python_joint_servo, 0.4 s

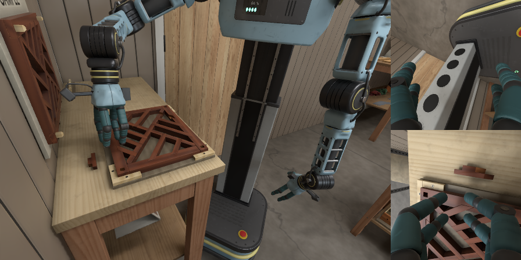R joints 38 56 -53 100 -117 70 -27, 501 -260 938, 22 16 -96, -44 -86 -25, 23, tips 19 -20 131, 19 20 131, -19 20 131, -19 -20 131. L joints 4 9 -41 6 -108 47 -48, 26 232 562, -51 -32 -80, 84 -37 -39, 112, tips 19 66 131, 19 -66 131, -19 -66 131, -19 66 131. Torso joints 822. Base. Camera 780 83 1220, -78 -33 -52, -43 90 6
right.servo_j([0.664, 0.978, -0.923, 1.741, -2.047, 1.217, -0.465])
right.gripper.move(0.023)
right.move_thumb(0.019, -0.020, 0.131)
right.move_index(0.019, 0.020, 0.131)
right.move_middle(-0.019, 0.020, 0.131)
right.move_ring(-0.019, -0.020, 0.131)
left.servo_j([0.073, 0.152, -0.711, 0.108, -1.882, 0.816, -0.846])
left.gripper.move(0.112)
left.move_thumb(0.019, 0.066, 0.131)
left.move_index(0.019, -0.066, 0.131)
left.move_middle(-0.019, -0.066, 0.131)
left.move_ring(-0.019, 0.066, 0.131)
torso.move(0.822)
base.move(0.000, 0.000, 0.000)

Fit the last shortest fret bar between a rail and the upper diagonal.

right.servo_j([0.715, 1.020, -0.984, 1.691, -1.945, 1.102, -1.405])
